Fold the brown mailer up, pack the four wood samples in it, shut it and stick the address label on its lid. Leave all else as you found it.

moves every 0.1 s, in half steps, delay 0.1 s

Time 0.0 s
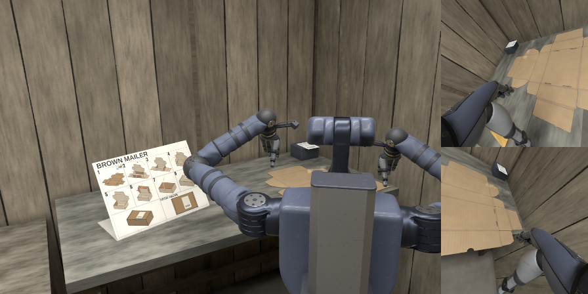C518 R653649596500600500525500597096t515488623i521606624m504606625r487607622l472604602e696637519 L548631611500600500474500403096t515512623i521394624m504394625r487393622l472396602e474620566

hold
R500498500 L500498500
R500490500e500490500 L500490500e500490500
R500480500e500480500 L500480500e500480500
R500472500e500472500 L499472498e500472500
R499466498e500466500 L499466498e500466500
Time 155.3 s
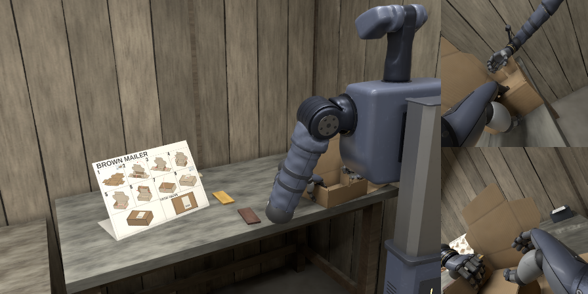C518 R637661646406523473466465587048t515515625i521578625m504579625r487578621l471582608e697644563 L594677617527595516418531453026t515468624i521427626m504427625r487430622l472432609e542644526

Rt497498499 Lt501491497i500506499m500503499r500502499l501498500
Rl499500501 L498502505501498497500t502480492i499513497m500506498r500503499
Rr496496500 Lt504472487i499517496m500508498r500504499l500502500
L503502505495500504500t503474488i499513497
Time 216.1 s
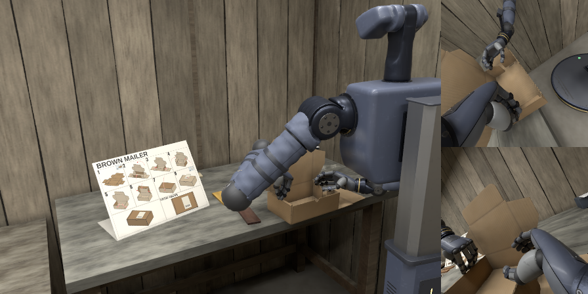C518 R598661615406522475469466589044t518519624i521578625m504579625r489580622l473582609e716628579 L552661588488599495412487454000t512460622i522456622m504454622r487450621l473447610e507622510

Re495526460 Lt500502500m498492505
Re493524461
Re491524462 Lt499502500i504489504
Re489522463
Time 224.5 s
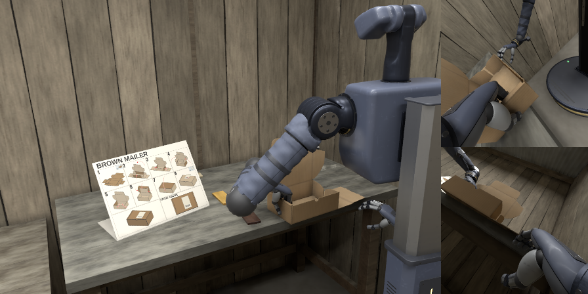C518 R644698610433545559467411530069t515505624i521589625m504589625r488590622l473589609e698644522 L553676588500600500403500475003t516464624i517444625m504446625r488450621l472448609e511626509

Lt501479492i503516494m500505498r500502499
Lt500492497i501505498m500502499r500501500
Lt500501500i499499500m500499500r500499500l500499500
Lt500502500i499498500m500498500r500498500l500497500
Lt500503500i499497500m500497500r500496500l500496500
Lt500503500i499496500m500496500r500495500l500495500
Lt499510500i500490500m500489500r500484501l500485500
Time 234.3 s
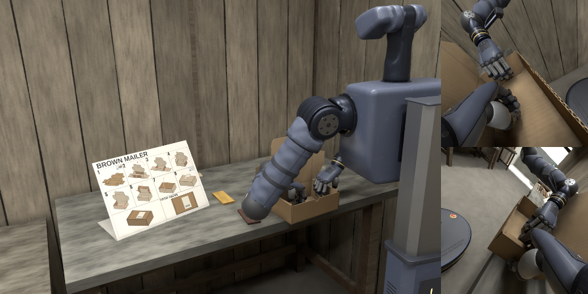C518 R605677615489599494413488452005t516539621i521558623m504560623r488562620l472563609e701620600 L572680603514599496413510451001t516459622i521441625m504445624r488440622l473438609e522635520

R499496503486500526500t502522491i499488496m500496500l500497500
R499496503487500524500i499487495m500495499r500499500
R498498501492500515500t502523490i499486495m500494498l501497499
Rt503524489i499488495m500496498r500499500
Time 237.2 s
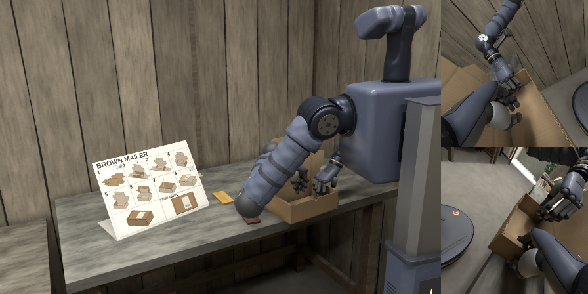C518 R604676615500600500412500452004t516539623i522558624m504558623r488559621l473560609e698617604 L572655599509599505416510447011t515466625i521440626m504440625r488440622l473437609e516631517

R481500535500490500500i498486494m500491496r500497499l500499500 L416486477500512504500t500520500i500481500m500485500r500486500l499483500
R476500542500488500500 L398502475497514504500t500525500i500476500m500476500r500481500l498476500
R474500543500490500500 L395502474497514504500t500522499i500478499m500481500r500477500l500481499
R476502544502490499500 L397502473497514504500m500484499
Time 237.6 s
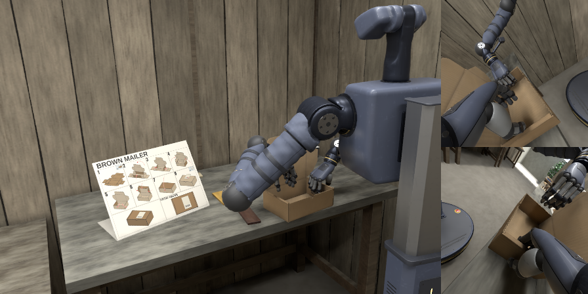C518 R599676624499600499416499445004t515539623i521558624m504558623r488558621l473559609e688616607 L551653594506600504411507455063t515492625i521413626m504415626r488417622l471411609e505621509

R481500540502490499500 L400502474497514504500t500507500r500490499l501495498
R489500523500494500500 L402510475498514505500m500496500
L409524476496514506500e486478484
R500500500 L424550480495512504500
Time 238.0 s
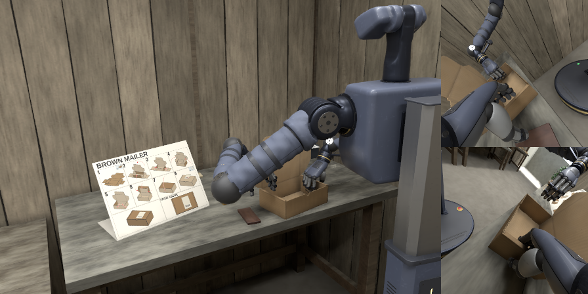C518 R597676630500600499419499441004t515539623i521558624m504557623r488558620l473559609e681614609 L529655588503600502406504465077t515499625i521408625m504407625r488407621l473408608e500613504

Rt501519492i500490496m501494497 L441566483497512504500
Rt500507498i500496499m500498499r500499500 L467546491
Rt500499500i500501500m500501500r500501500l500501500 L490516498
Rt500498500i500502500m500502500r500503500l500503500 L500502500
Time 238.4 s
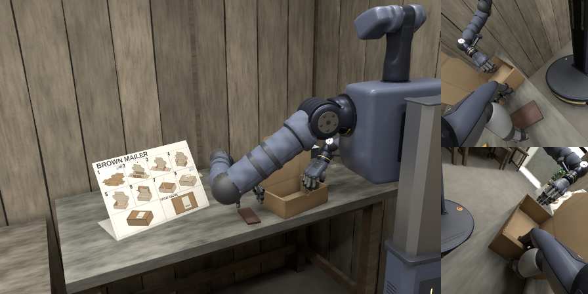C518 R597676630500600500419500441006t515537623i521558625m504558623r488558621l473559609e682614609 L521665586502600500405502470077t515499625i521407625m504407625r488407621l473408608e500613504

Rt500497500i500503500m500503500r500504500l500504500
Rt500497500i500504500m500504500r500505500l500505500
Rt500488500i500511500m500511501r500510501l500510500
Rt500488501i500509501m500509502r500509501l500510500
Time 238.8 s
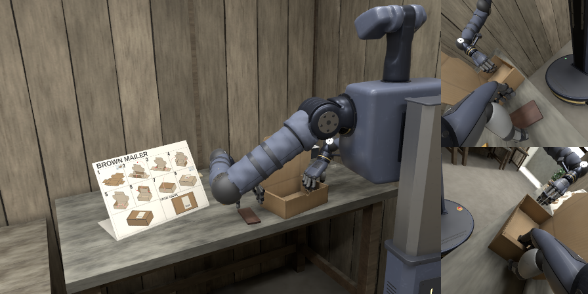C518 R597676630500600500419500441018t515532623i521565625m504565624r488565621l473566609e682614609 L521665586502600500405502470077t515499625i521407625m504407625r488407621l473408608e500613504

Rm500506501l499508500
Ri500502500
Ri500501500m500501500r500501500
hold
hold
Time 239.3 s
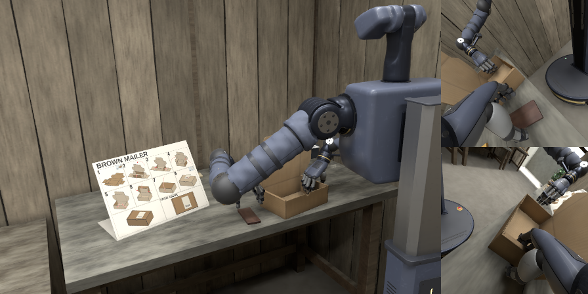C518 R597676630500600500419500441034t515522624i521571625m504571625r488571622l472574609e682614609 L521665586502600500405502470077t515499625i521407625m504407625r488407621l473408608e500613504

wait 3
R500494500t500497500i500503500m500504500r500503500l500503500
R500460500499506503500
R501424502498512505500
R503410501498516505500r500501500
R505410497495518504500t500496500i500504500m500503500r500504500l500504500
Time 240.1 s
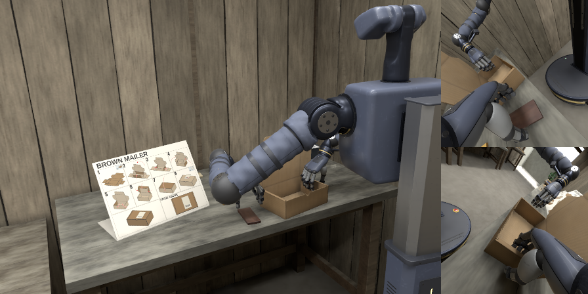C518 R596665630497600499416497446040t515520624i521574625m504575625r488574622l472577609e687610611 L521665586502600500405502470077t515499625i521407625m504407625r488407621l473408608e500613504

R513416485495520504500t500488500i500512500m500511500r500512500l500512500
R522424472496524506500t500482500i500517500m500517500r500515500l500514499e560490492
R530432460497528508500t500486500r500513500
R532440456496528506500
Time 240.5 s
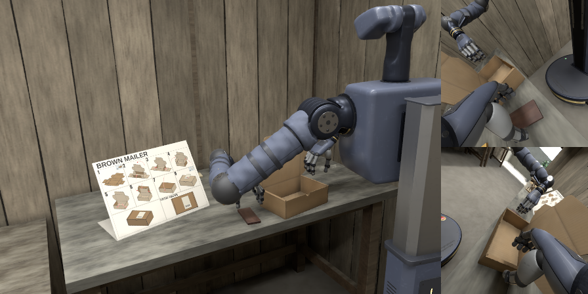C518 R600647625492600498408492462068t515506625i521589626m503588625r488588622l472590609e700607610 L521665586502600500405502470077t515499625i521407625m504407625r488407621l473408608e500613504

R522462472497518504500r500503500
Rl500501500
R498500501498500501500
Rl500502499
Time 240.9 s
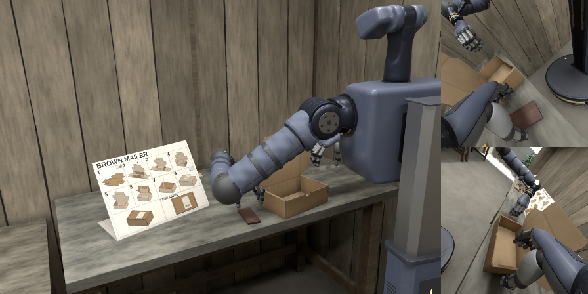C518 R604640620490599498404489472076t515501624i521592626m503592625r487592622l472593608e706606608 L521665586502600500405502470077t515499625i521407625m504407625r488407621l473408608e500613504

L502504499
L506528499501504502500
L507552501500506500500t500501500i500501501r500501500l500499500
L504550503500504500500t500496500i500504501m500501500
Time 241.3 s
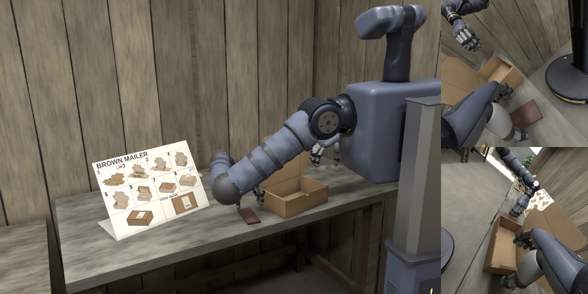C518 R604640620489599497405489472076t515501624i521592626m503592625r487592622l473591609e706606608 L522669586502600500404502472077t515499625i521407625m504407625r488407621l473408608e502616505

L501538502t500498500i500501500
L500530500t500496500i500502500m500501500
L501528497t500501500i500499500
L502524499t500501500i500499500
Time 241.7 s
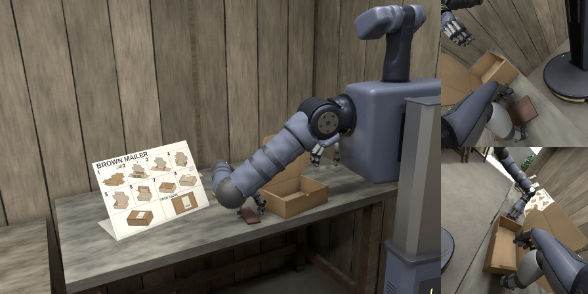C518 R604640620489599497405489472076t515501624i521592626m503592625r487592622l473591609e706606608 L522678586502600500404502473072t515496625i521410626m504408625r488408621l473407608e504619506

L500518500
hold
L499508498t499496500i500504500m500505500r500506500l500508501
R498502501
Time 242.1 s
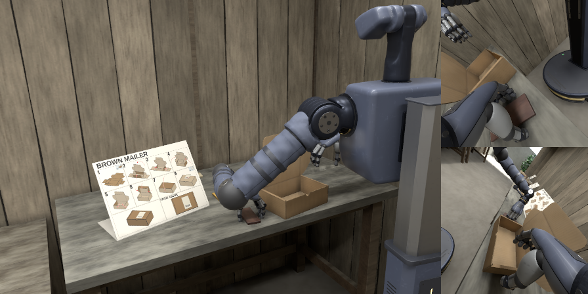C518 R604640620489599497405489472076t515501624i521592626m503592625r487592622l473591609e706606608 L522680586501600500404501473074t516498625i521409626m504408625r488408621l473408608e505619506

Li500504500r500506500l500507501
Lt499495500i500504500m500505500r500505500l500506500
Li500504500m500505500r500505500l500506500
Lt499495500i500504500m500505500r500505500
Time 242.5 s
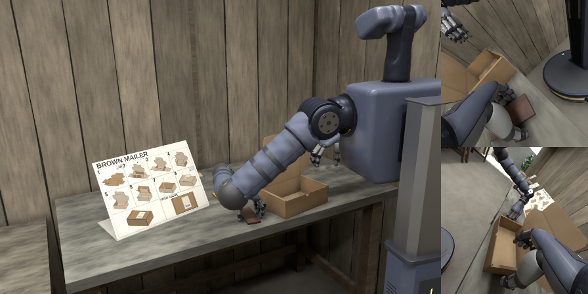C518 R604640620489599497405489472076t515501624i521592626m503592625r487592622l473591609e706606608 L522680586501600501404501473069t516497624i521414626m504412625r488417621l473419609e505619506

Lt499494500i500505500m500505500r500505500l499505500
Lm500505500r500505500l500505500
Lt500493500i500505500m500505500r500505500l500505500
Lt500498500i500505500m500505500r500505500l500505500
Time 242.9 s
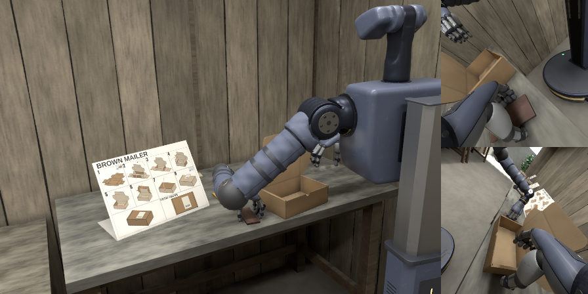C518 R604640620489599497405489472076t515501624i521592626m503592625r487592622l473591609e706606608 L522680586501600501404501473064t515496624i521417625m504418625r488423621l473425609e505619506

Lm500505500r500505500l500505500
Li500505500m500505500r500505500l500505500
Li500505500m500505500r500505500l500505500
Lm500505500r500501500l500505500
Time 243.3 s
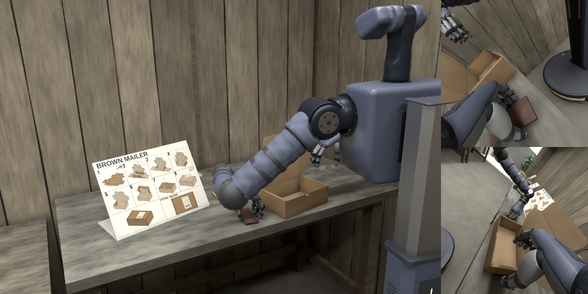C518 R604640620489599497405489472076t515501624i521592626m503592625r487592622l473591609e706606608 L522680586501600501404501473060t515496624i521419626m504424625r488428621l473431609e505619506

Li500505500m500505500r500499500l500505500
Li500505500m500505500l500505500
Li500505500m500505500l500505500
Li500505500m500499500l500505500
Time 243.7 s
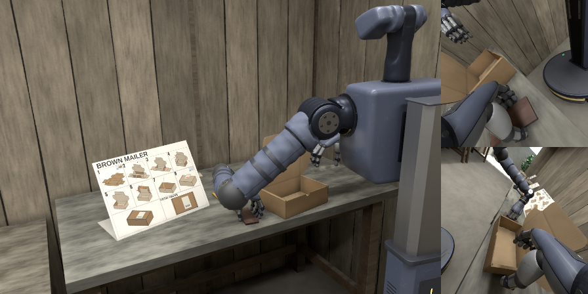C518 R604640620489599497405489472076t515501624i521592626m503592625r487592622l473591609e706606608 L523680586502600501404502473057t515497624i521421626m504429625r488428622l473438609e505619506

Li500506500m500499500l500505500
Ll500505500
Ll500505500
Li500507500
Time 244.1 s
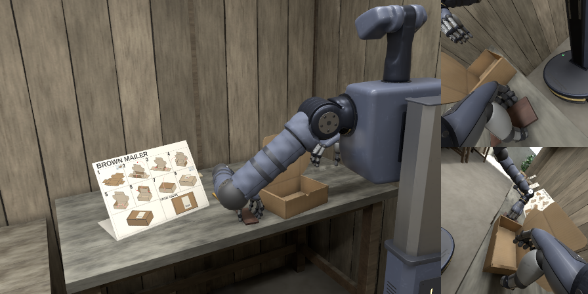C518 R604640620489599497405489472076t515501624i521592626m503592625r487592622l473591609e706606608 L523680586502600501404502473056t515497624i521422626m504428625r488428622l473444609e505619506

hold
Li500507499
Li500509499
hold
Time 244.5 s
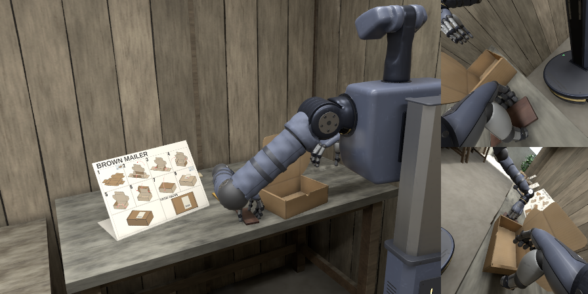C518 R604640620489599497405489472076t515501624i521592626m503592625r487592622l473591609e706606608 L523680586502600501404502473054t515496624i521426626m504428626r488428622l473447609e505619506

Lt500495501i500501500l499499500
Lt500488500i500504499m500502499r500501500l500485500
Lt500482500i500507499m500504499r500502500
Lt501478498i500511497m500506498
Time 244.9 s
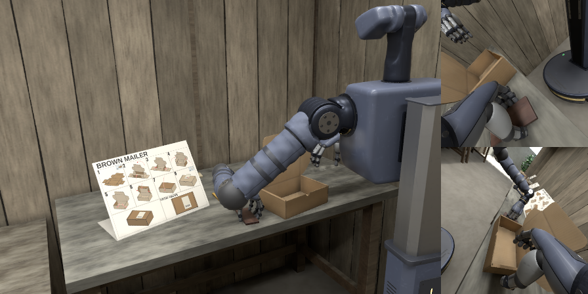C518 R604640620489599497405489472076t515501624i521592626m503592625r487592622l473591609e706606608 L522680586501600501404501473051t515494624i521427626m504428625r487428622l472435609e505619506

Lr500503499
Lt501478498i499511498m500507499l499500500
Lm500506499l500501500
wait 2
L499496498
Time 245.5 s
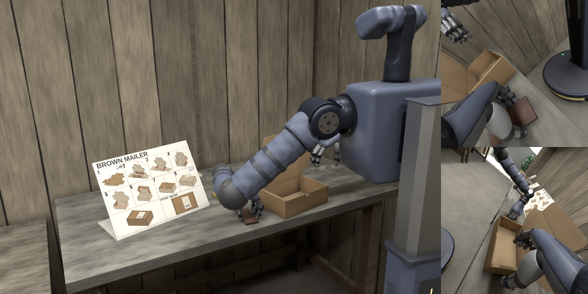C518 R604640620489599497405489472076t515501624i521592626m503592625r487592622l473591609e706606608 L522680586501600501404501473050t515493624i521428625m504428625r487429621l473433609e504619506

L499480498
L500448500
L500422500e482474495
L490418502e482474500
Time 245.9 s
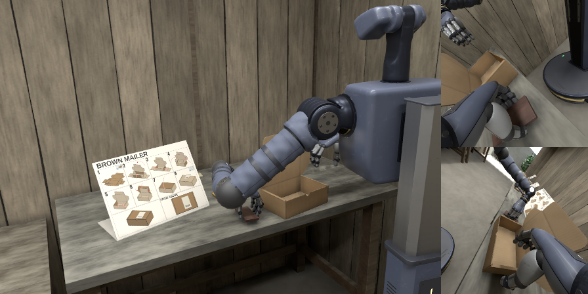C518 R603640621490599497405489472076t515501624i521592626m503592625r487592622l473591609e706606608 L522672586501600500404501473050t516493624i521428626m504428626r487430621l473433609e502615505

L480432505
L485462505
hold
hold
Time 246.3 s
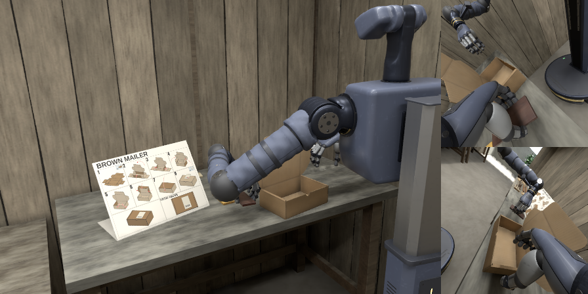C518 R604640621489599497405489472076t515501624i521592626m503592625r487592622l473591609e706606608 L519660587501600500404501473050t516493624i521428626m504428626r487430621l473433609e499612506

Lt499479498m500507498r500501500
hold
hold
hold
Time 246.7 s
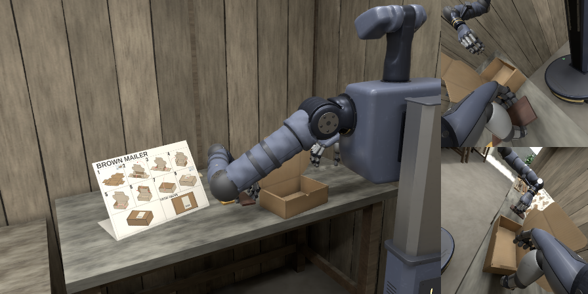C518 R604640620489599497405489472076t515501624i521592626m503592625r487592622l473591609e706606608 L519661587501600500404501473050t515493624i521428626m504428626r487429621l473433609e499612506

R496496497499500503500
R490488493497498508500
R482480491498496514500e501496502
R474472488498494519500e502494504
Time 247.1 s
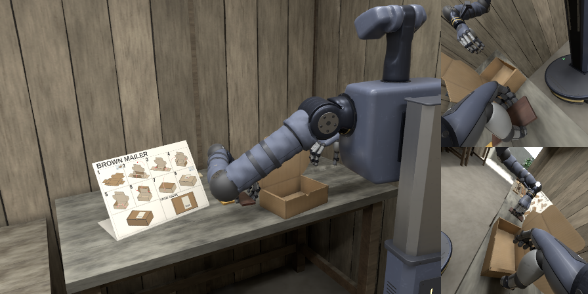C518 R601638619484599496406483471076t515501624i521592626m503592625r487592622l473591609e706606608 L519661587501600500404502473050t515493624i521428626m504428626r487429621l473433609e499612506

R469464486497494526500e501496502
R466454485495494531500e502498499 L500498500
R464444484495496536500e503496501
R460434486493498541500e501496502
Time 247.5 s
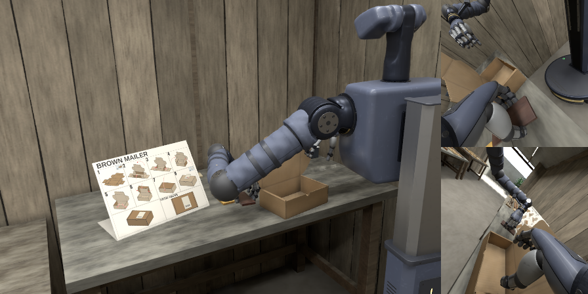C518 R593627616462592491414461468076t515501624i521592626m503592625r487593622l473591609e706605609 L519660587502600500404502473050t515493624i521428626m504428626r487429621l473433609e499612506

R460424490492500544500e501496502
R462416498493504545500e501496502
R463410506492510548500e501496502
R468406517490516549500e501496502
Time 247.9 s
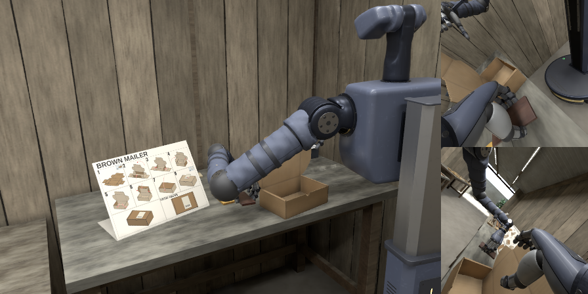C518 R583608615433573488431432474076t515501624i521592626m504592625r487593622l473591609e706603610 L519660587502600500404502473050t515493624i521428626m504428626r487429621l473433609e499612506

R476406529488522545500e503496501
R482410542488530541500e503496501
R490420553486536535500e503496501
R497434563482540528500e501496502 Lt501479498r500501500
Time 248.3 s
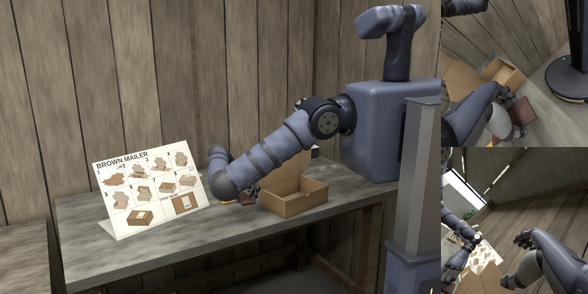C518 R578587624412548499452412494076t515501624i521592626m504592625r487593622l473591609e707602610 L519660587501600500404502473050t515493624i521428626m504428626r487429621l473433609e499612506

R503450572481542520500e501496502
R509472575479544512500e501496502
R515494575476546500500e503496501
R519516568474544488500e503496501
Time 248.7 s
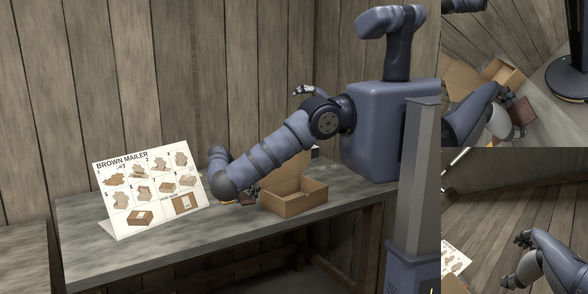C518 R579580642412542522463410524076t515501624i521592626m504592625r487593622l473591609e707600611 L519660587502600500404502473050t515493624i521428626m504428626r487429621l473433609e499612506

R523536558473538480500e501494502
R527552545471532472500e503496501
R531560529472528464500e502492504
R536558516472522460500e503486505
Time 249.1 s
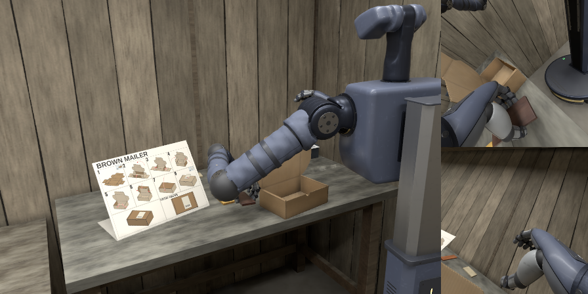C518 R586592652430565531455427552076t515501624i521592626m504592625r487593622l473591609e707599611 L519661587502600500404502473050t515493624i521428626m504428626r487429621l473433609e499612506

R542548509473516457500e501482506
R548528499475510456500e500478509
R552510493479506459500e502474510
R553496486482500462500e500476509
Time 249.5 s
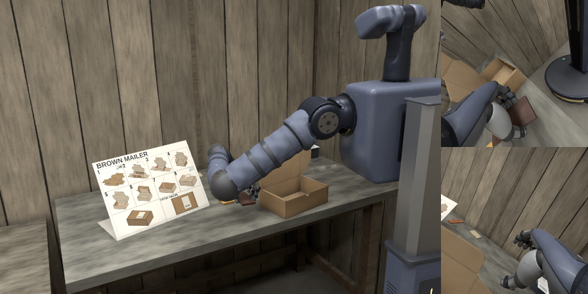C518 R597600652458588522441455567076t515501624i521592626m504592625r487593622l473591609e708594613 L519661587502600500404502473050t515493624i521428626m504428626r487429621l473433609e499612506

R552488480483496464500e500476509
R550484474485492467500e500476509
R546482472486490471500e499478507
R544482471487488473500e501478506
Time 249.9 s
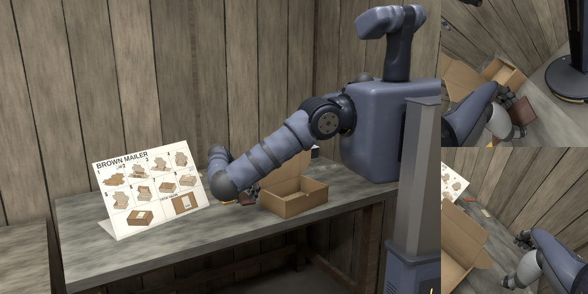C518 R609597647480598509429479567076t515501624i521592626m504592625r487593622l473591609e709590614 L519660587502600500404502473050t515493624i521428626m504428626r487429621l473433609e499612506

R539482471491488476500e496482506
R534484473492488479500e498486505
R527486477492490484500e500488504
R523490483494492487500e499490503
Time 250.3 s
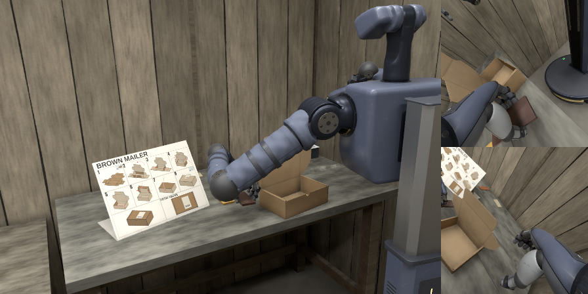C518 R618594640496600502421495561076t515501624i521592626m504592625r487593622l473591609e709586615 L519660587502600500404502473050t515493624i521428626m504428626r487429621l473433609e499612506

R516492488496492491500
R510496493
hold
hold
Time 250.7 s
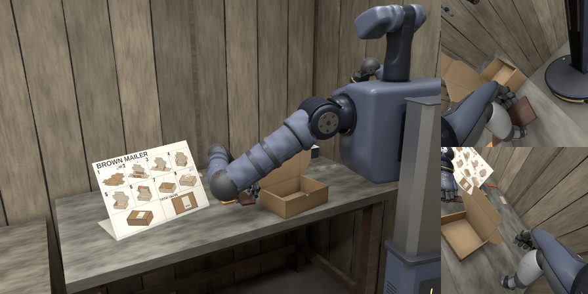C518 R620593638500600500419499559076t515501624i521592626m504592625r487593622l473591609e709585615 L519660587501600500404501473050t515493624i521428626m504428626r487429621l473433609e499612506

hold
B502500503
B510500515
R500500500 B520501533
R494502505 L495504503 B530501548
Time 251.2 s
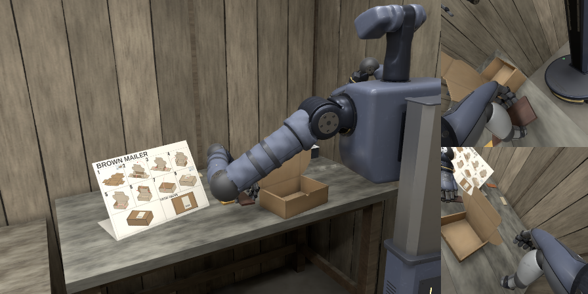C518 R616592640499600501417499556076t515501624i521592626m504592625r487593622l473591609e702585624 L517660585501600501405501470050t515493624i521428626m504428626r487429621l473433609e499612503

B536502557
R494502505499500498500 B540502562
L499500498 B539502562
B535502555
